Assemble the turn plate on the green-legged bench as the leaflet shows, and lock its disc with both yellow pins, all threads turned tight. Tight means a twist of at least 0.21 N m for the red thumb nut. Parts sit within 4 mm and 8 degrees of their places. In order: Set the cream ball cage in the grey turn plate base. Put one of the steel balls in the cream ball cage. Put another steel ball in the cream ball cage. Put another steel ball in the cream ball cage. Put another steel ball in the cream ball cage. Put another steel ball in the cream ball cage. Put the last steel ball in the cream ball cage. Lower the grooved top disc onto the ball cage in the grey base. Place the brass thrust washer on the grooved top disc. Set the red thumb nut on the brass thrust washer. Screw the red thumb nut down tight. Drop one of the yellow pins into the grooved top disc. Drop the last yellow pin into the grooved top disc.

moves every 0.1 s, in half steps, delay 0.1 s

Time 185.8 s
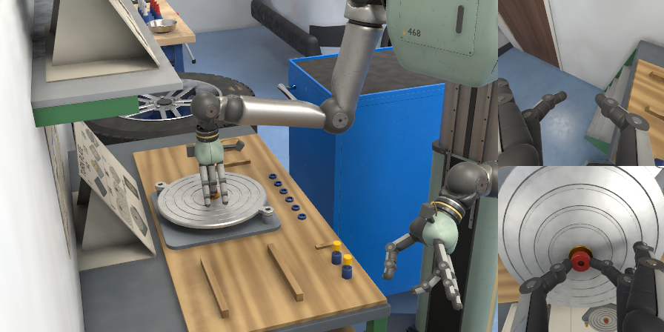C527 R466710633500600500502500400024t500478644i523583643m500520646r477579645e552667652 L565689497440560447434500575044t500532645i523397629m500470646r477397629e682665564

R502500502498606500500
R502498502498608500500i500499500
R502498502500608500500i500497501
R502500502500606500500
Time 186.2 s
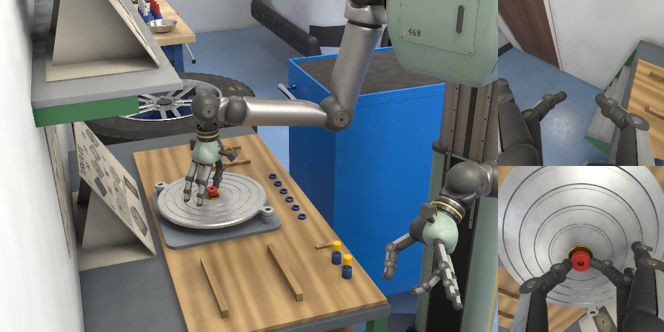C527 R466710634500600500429500429024t500478644i523581644m500520646r477578645e552667657 L565689497440560447434500575044t500532645i523397629m500470646r477397629e681665564

R502500502500606500500
R500498502500604500500
R500498502500606500500
R500498500500608502500
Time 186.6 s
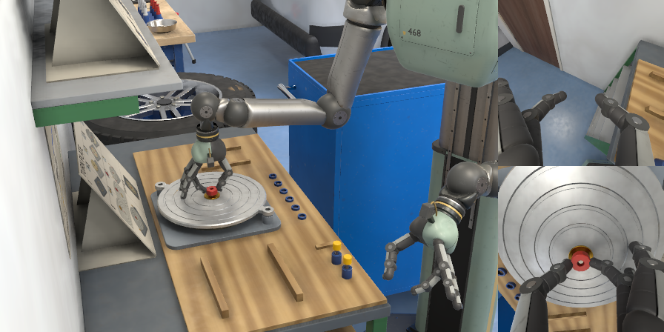C527 R466710634500600500400500501024t500478644i523579645m500520646r477578645e550667661 L565689497440560447434500575044t500532645i523397629m500470646r477397629e681665564

R500498500500606502500
R500498502498606500500
R500498500498606500500
R500498500500606500500
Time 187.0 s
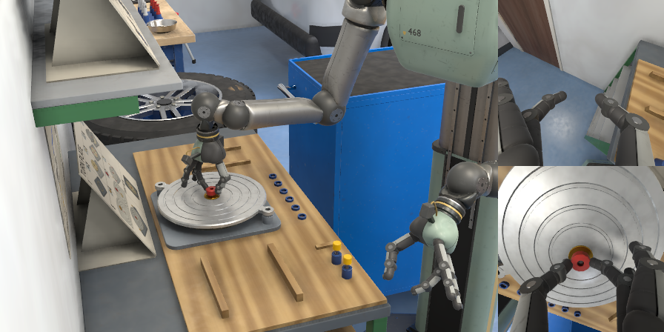C527 R467710634500600500424500565024t500478644i523579645m500520646r477578645e548666664 L565689497440560447434500575044t500532645i523397629m500470646r477397629e681665564

R500498502500606500500
R500498502500606502500
R498498500500606502500
R498498500498606500500
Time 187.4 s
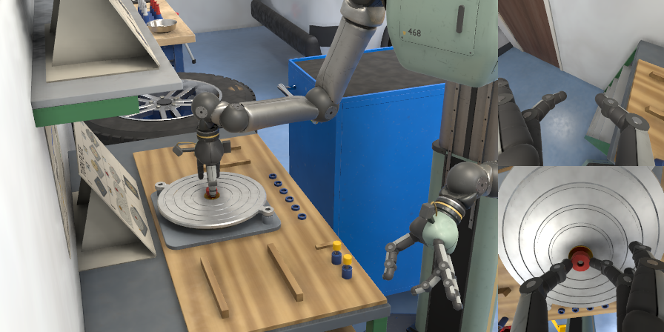C527 R467710634500600500504500600024t500478645i523579645m500520646r477578645e542664668 L565689497440560447434500575044t500532645i523397629m500470646r477397629e681665564

R500498502498606500500
R498498502500606500500e481492508
R498498502500606500500e490496502
R500498502500606500500e498498498
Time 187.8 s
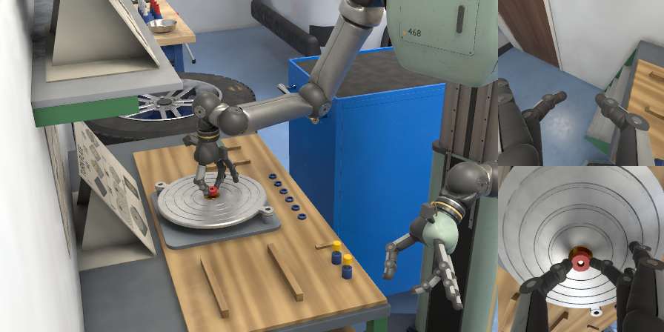C527 R467710634500600500574500568024t500478644i523579645m500520646r477578645e539663670 L565689497440560447434500575044t500532645i523397629m500470646r477397629e681665564

R500498502500608500500
R500498502500598500500e492496500
R498498502500562500500
hold
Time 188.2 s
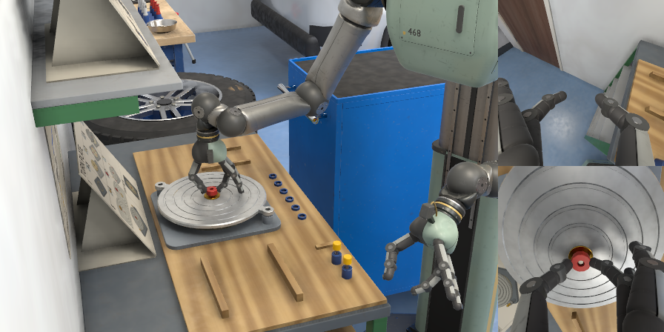C527 R467710633500600500600500505024t500478644i523579645m500520646r477578645e537662670 L565689497440560447434500575044t500532645i523397629m500470646r477397629e682665564

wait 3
R500496502t500507498m500489497
Rt500499500m500499500
Rm500501500
Rt500499500
Rt500499500
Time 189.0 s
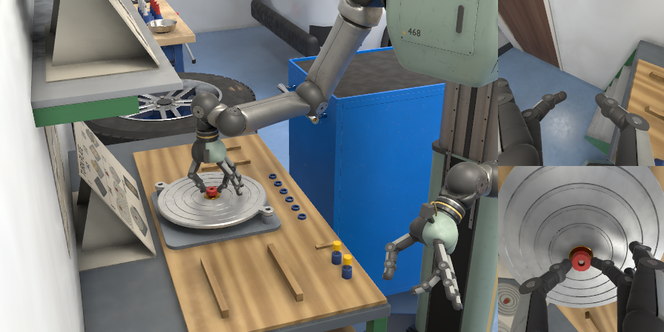C527 R467710634500600500600500496028t500477645i523579645m500523647r477578645e537662670 L565689497440560447434500575044t500532645i523397629m500470646r477397629e682665564

R502498502500492500500t500499500m500500499
R502498502500456500500t500495500i500502499m500504500r500502499
R502498502500416500500t500494500i500512494m500506500r500512493
R502498502500396500500i500517491r500514492
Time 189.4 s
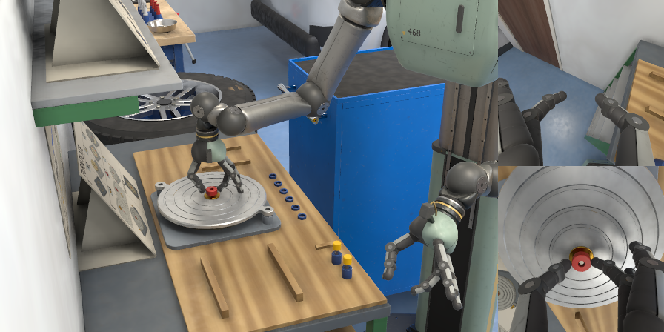C527 R466710634500600500596500528034t500474645i523581643m500525646r477580644e539663669 L565689497440560447434500575044t500532645i523397629m500470646r477397629e681665564

R502498500500392500500i500516490m500503500r500514492
R502498500500390500500i500511492r500515490
R502498502500394500500i500509493r500512492
R502500502500394500500
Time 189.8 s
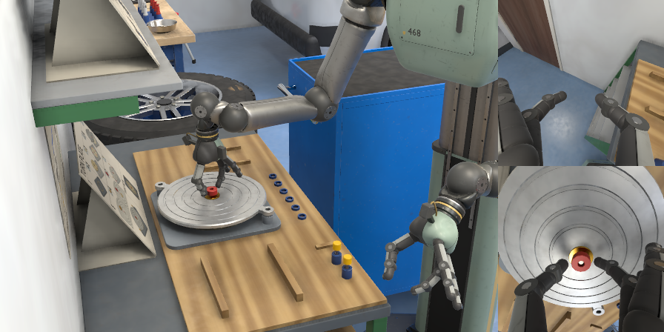C527 R467710634500600500546500589040t500471645i523598633m500528646r477599633e544665666 L565689497440560447434500575044t500532645i523397629m500470646r477397629e681665564

R502498502500392500500i500504496r500504497
R502498502500392500500
R502498500498394500500i500501499
R500498500498394500500
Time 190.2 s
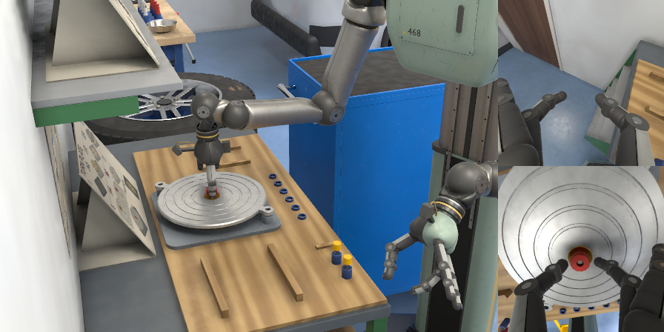C527 R467710634500600500468500595040t500470645i523602630m500528646r477602630e549667662 L565689497440560447434500575044t500532645i523397629m500470646r477397629e681665564

R500498500500392502500
R502498502500392502500
R502500502500394500500
R502500500500392500500
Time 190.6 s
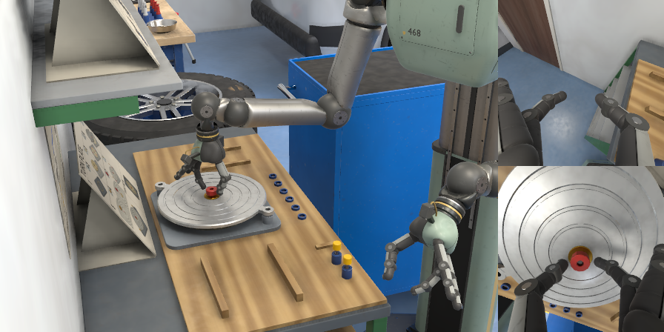C527 R466710634500600500409500541040t500470645i523603629m500528646r477602629e552667658 L565689497440560447434500575044t500532645i523397629m500470646r477397629e681665564

R502498500500394500500
R502498502500392500500
R502498502500394500500
R502498500500392500500
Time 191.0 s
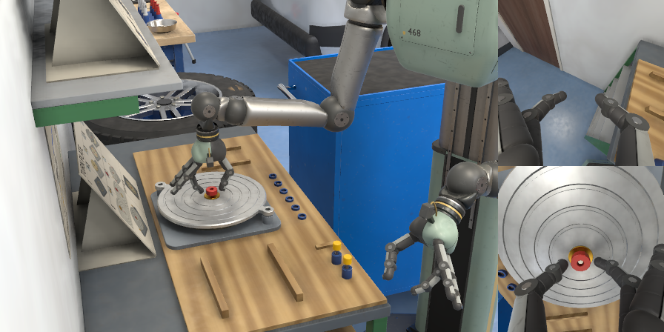C527 R466710634500600500407500463040t500470645i523603629m500528646r477602629e553667654 L565689497440560447434500575044t500532645i523397629m500470646r477397629e681665564

R502498500502394500500
R502500502502392500500
R502500502500394500500
R502498502500392500500
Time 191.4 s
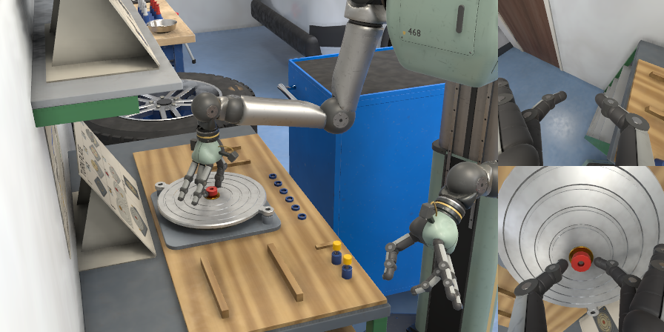C527 R466710634500600500463500407040t500470645i523603629m500528646r477602629e552667649 L565689497440560447434500575044t500532645i523397629m500470646r477397629e681665564

R502498500500394500500
R502498500500394500500
R502498502500392500500
R502500502502392500500e482488471
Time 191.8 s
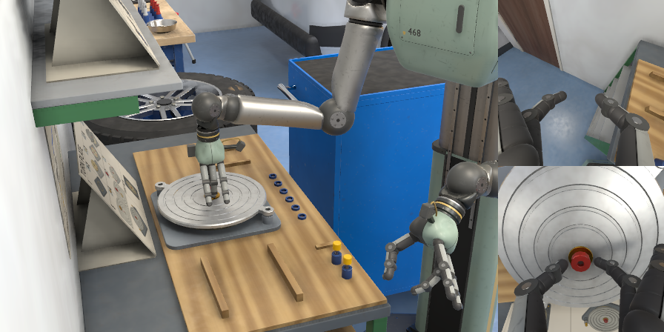C527 R467710634499600500541500409040t500470645i523603629m500528646r477602629e551665644 L565689497440560447434500575044t500532645i523397629m500470646r477397629e681665564

R502498500502392500500
R500498500500392500500
R502498502500394498500
R502498502500392500500e492494490
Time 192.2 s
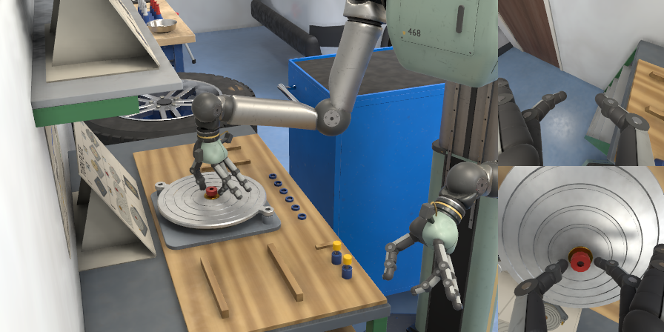C527 R467710634500600500594500467040t500470645i523603629m500528646r477602629e547663638 L565689497440560447434500575044t500532645i523397629m500470646r477397629e682665564

R502498502500400500500e498500500
R503498503500436500500
R502498502500476500500
hold
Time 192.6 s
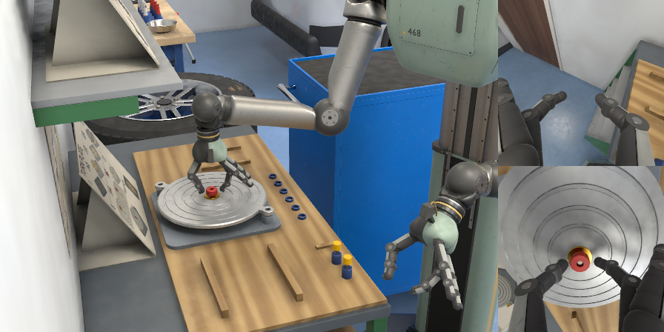C527 R467710634500600500599500515040t500470645i523602629m500528646r477602629e547662637 L565689497440560447434500575044t500532645i523397629m500470646r477397629e682665564

hold
hold
R500498502500464500500t500503500m500497500e498500502
R500498502500432500500t500507500m500493500
R500498500500448500500t500510500m500490500
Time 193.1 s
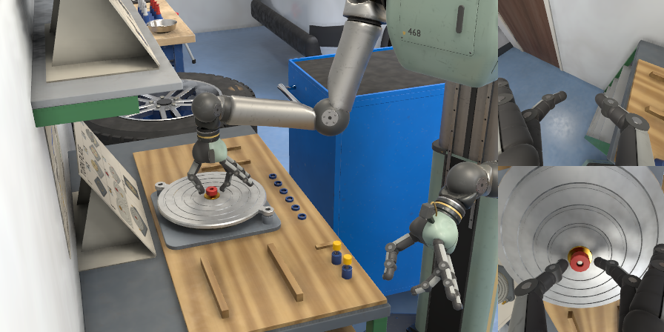C527 R467710634500600500594500533038t500471645i523602629m500527646r477602629e546662637 L565689497440560447434500575044t500532645i523397629m500470646r477397629e682665564

R500496500
Rt500503499i500499501m500496499r500499501
Rt500507497i500495504m500487495r500497503
Rt500513495i500494505m500479491r500494505
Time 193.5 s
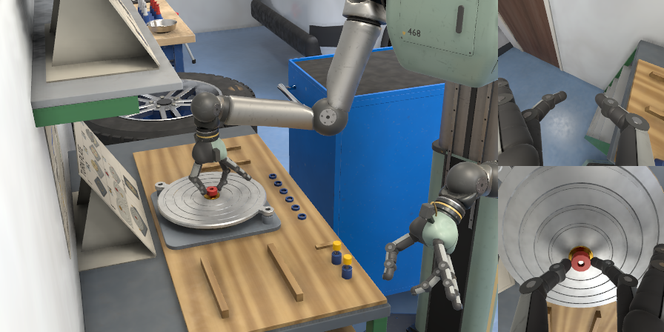C527 R466710634500600500588500547029t500476645i523602630m500522647r477602630e546662636 L565689497440560447434500575044t500532645i523397629m500470646r477397629e682665564

R502498502500508502500t500513495i500494505r500493506
R500496500500544502500t500516495i500494505m500478492r500493505
R500496500500582500500i500494505r500494505
R500496502500602500500i500493505r500493505
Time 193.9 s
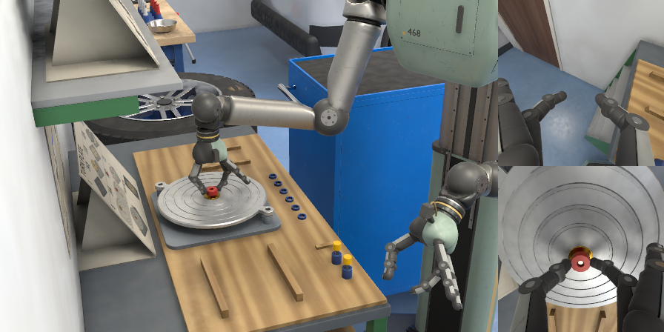C527 R466710634500600500597500526026t500477645i523595635m500521646r477594636e547663639 L565689497440560447434500575044t500532645i523397629m500470646r477397629e682665564

R502496502500604500500i500493505m500478491r500493504
R502496502500606500500i500496503
R502496502500606502500i500496502r500496503
R502496502500604502500i500499500r500494503
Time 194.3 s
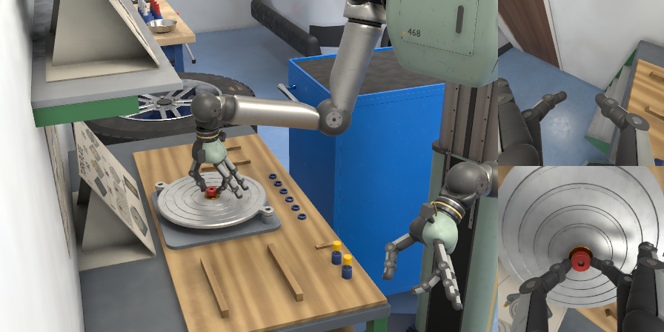C527 R466710634500600500587500450026t500477645i523589640m500521646r477587641e550665644 L565689497440560447434500575044t500532645i523397629m500470646r477397629e682665564

R500496502498606502500
R500496500498604500500i500497502r500499501
R500496502500606500500i500494503r500498501
R500496502500606500500
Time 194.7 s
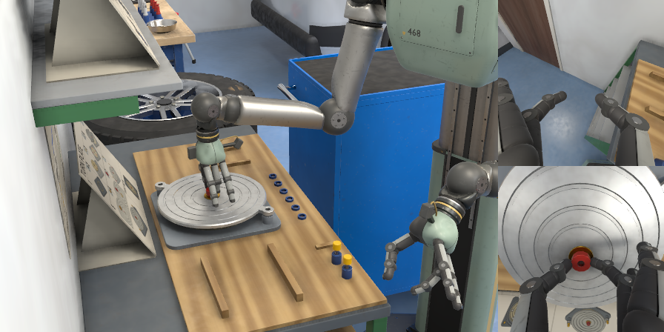C527 R466710634500600500526500404026t500477645i523587641m500521646r477584643e552667649 L565689497440560447434500575044t500532645i523397629m500470646r477397629e682665564

R500496502500606502500i500497501r500501499
R500496500500602502500i500497501r500500499
R500496500500606500500i500497501r500499500
R500496502498606500500
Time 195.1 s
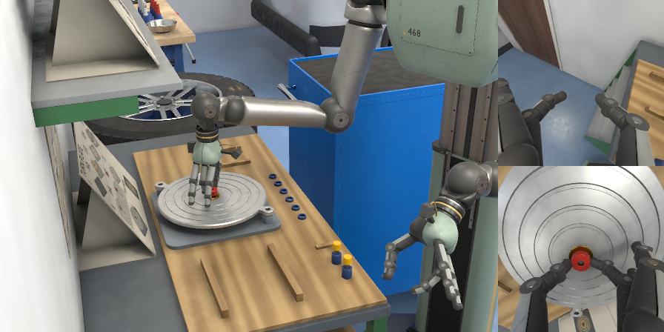C527 R466710634500600500459500409026t500477645i523581644m500521646r477583643e552667653 L565689497440560447434500575044t500532645i523397629m500470646r477397629e682665564

R500496502498604502500i500498501r500496502
R500496500500604502500
R500496500500604500500
R500496500500604500500
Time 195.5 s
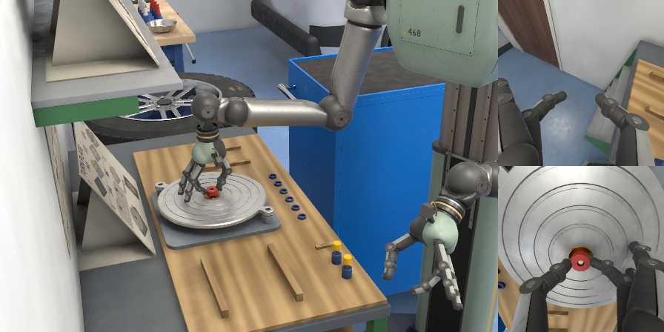C527 R466710634500600500403500476026t500477645i523578645m500521646r477579645e551667658 L565689497440560447434500575044t500532645i523397629m500470646r477397629e681665564

R498496502500604500500
R498496502498606502500
R498496500498606502500
R498496500500606500500
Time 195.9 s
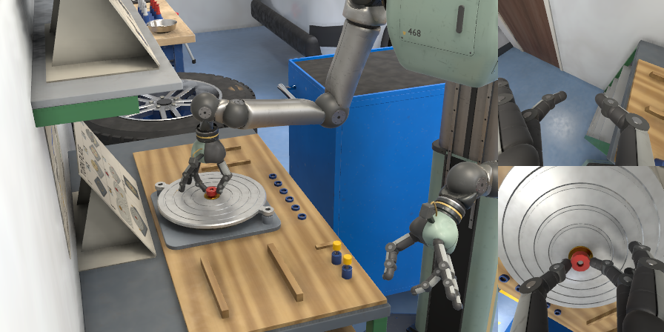C527 R466710634500600500414500551026t500477645i523578645m500520646r477578645e549667662 L565689497440560447434500575044t500532645i523397629m500470646r477397629e681665564

R498496502500604500500
R498496500500604502500
R498494502500606502500
R498494502500604500500
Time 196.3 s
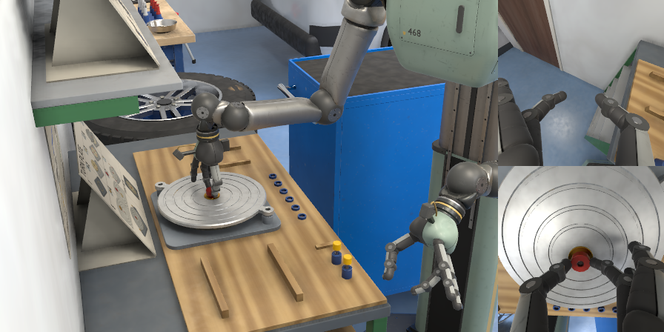C527 R467711634500600500476500597026t500477645i523578645m500521646r477578645e545665666 L565689497440560447434500575044t500532645i523397629m500470646r477397629e681665564

R498496500498604500500
R498494500498606500500
R498494500500606500500
R498494500500606500500
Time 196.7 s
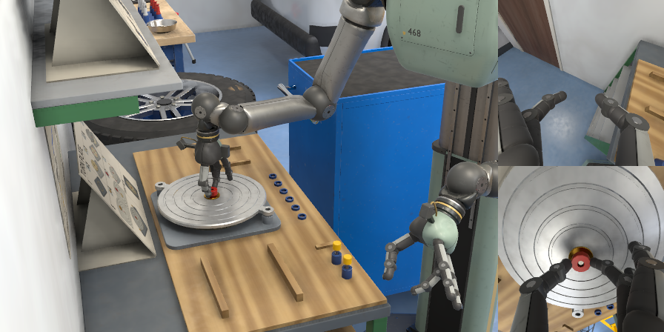C527 R467711634500600500552500586026t500477645i523578645m500521646r477578645e540663669 L565689497440560447434500575044t500532645i523397629m500470646r477397629e681665564

R498494500500606500500e487494505
R498494502500604500500
R500494502500598500500e494496499
R498494502500562500500
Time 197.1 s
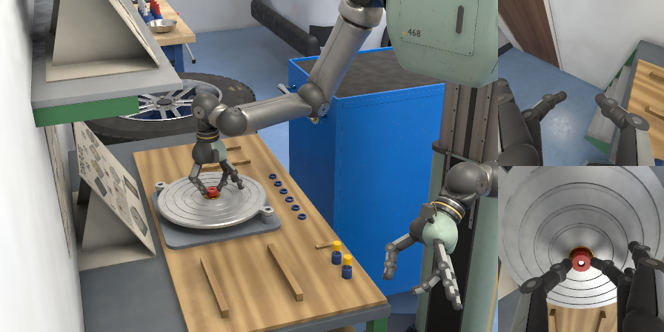C527 R467711634500600500594500533026t500478645i523578645m500521646r477578645e538662670 L565689497440560447434500575044t500532645i523397629m500470646r477397629e681665564

hold
R500494502500504502500
hold
R500494502500498500500
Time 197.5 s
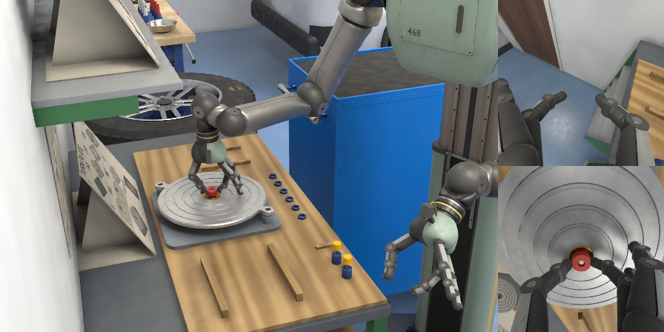C527 R467711634500600500600500505026t500478645i523578645m500522646r477578645e538662670 L565689497440560447434500575044t500532645i523397629m500470646r477397629e682664564

hold
hold
Rt500507498m500488497
R500492502t500499500m500499500
Rm500501500
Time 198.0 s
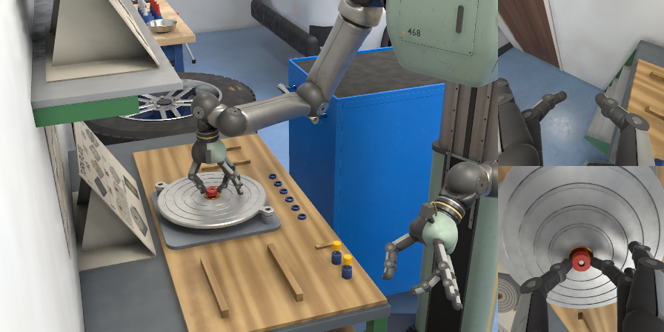C527 R467711634500600500600500505026t500478645i523578645m500522646r477578645e538662670 L565689497440560447434500575044t500532645i523397629m500470646r477397629e682664564

Rt500499500
Rt500499500m500500499
R502498500500492500500m500500499
R502498500500456500500t500495500i500502499m500504500r500502499
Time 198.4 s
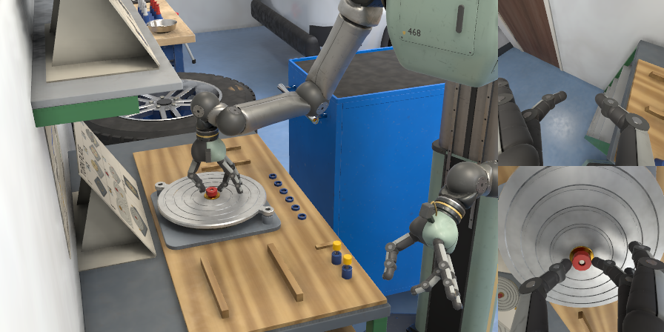C527 R466710634500600500600500506031t500476645i523578645m500524647r477578645e538662670 L565689497440560447434500575044t500532645i523397629m500470646r477397629e682664564

R502500502500416500500t500494500i500512493m500505500r500513493
R502500502500398500500i500514492r500518489
R502498502500394500500i500514492m500501500r500519488
R502498500500394500500i500512492r500513491
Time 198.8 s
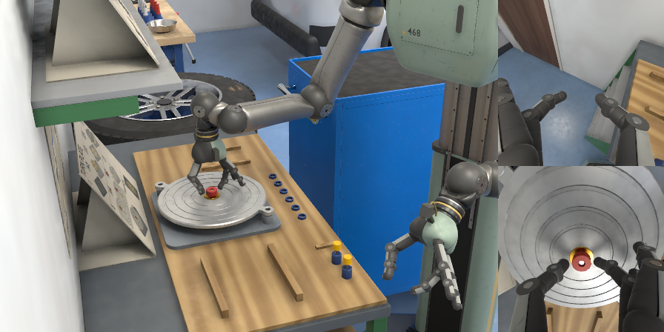C527 R466710634500600500578500562040t500471645i523589639m500529647r477591638e542664667 L565689497440560447434500575044t500532645i523397629m500470646r477397629e681665564

R502500500500394500500i500510493r500508493
R502500502500394500500i500508493
R502498502500392502500i500506495r500502498
R502498502500396502500r500504496
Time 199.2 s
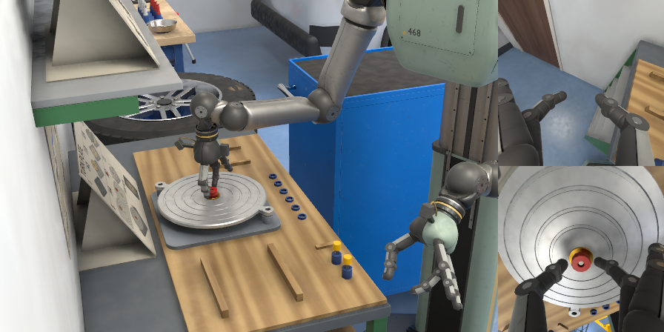C527 R466710634500600500509500600040t500470645i523600631m500528647r477598633e547666664 L565689497440560447434500575044t500532645i523397629m500470646r477397629e681665564

R502498500500396500500r500504496
R502498500500394500500
R502498500500392500500
R502498502500394500500
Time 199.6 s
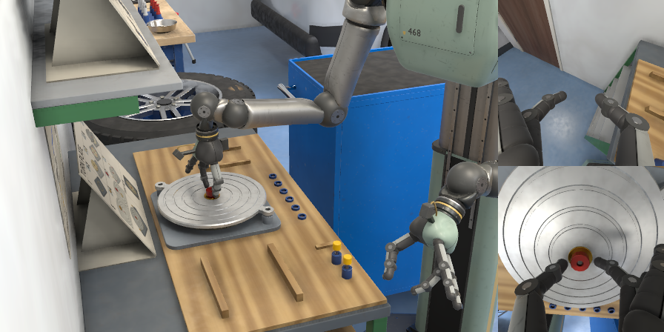C527 R466710634500600500435500576040t500470645i523603629m500528647r477598633e550667660 L565689497440560447434500575044t500532645i523397629m500470646r477397629e681665564

R500498502500396500500
R502498500500394500500r500504496
R502498500500394500500
R502500502500396500500
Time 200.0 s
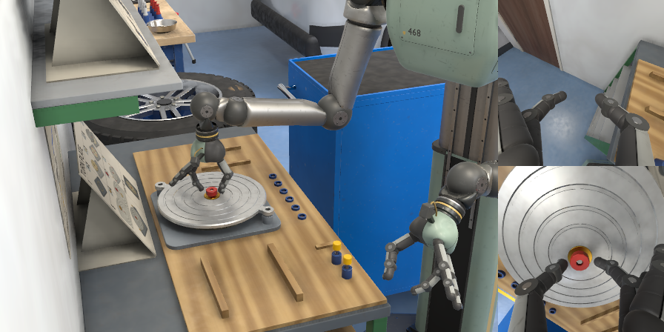C527 R466710634500600500400500507040t500470645i523603629m500528647r477598633e552667656 L565689497440560447434500575044t500532645i523397629m500470646r477397629e681665564

R502500502500396500500
R502498500500394500500r500504496
R502498500500394500500
R502498502500394500500
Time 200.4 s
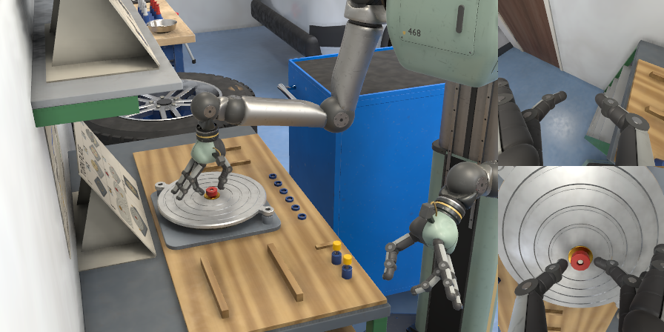C527 R466710633500600500425500434040t500470645i523603629m500528647r477598633e552667651 L565689497440560447434500575044t500532645i523397629m500470646r477397629e681665564

R502498502500394500500
R502498500500396500500
R502500500500396500500r500504496
R502498500500396500500
